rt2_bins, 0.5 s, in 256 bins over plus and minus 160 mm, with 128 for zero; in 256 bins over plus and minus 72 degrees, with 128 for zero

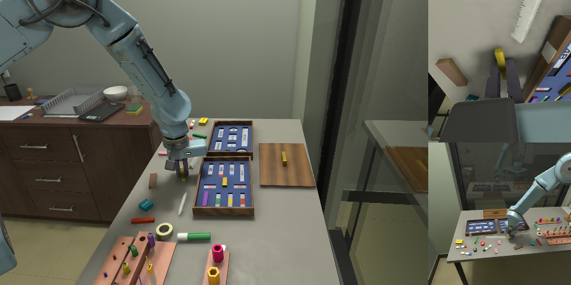R 589 -70 19, 0 -1 -100, 85 -53 0, 9. Camera 241 -637 486, 56 66 -50, 74 -67 -6

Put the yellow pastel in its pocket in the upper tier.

0 132 82 156 129 128 119 232
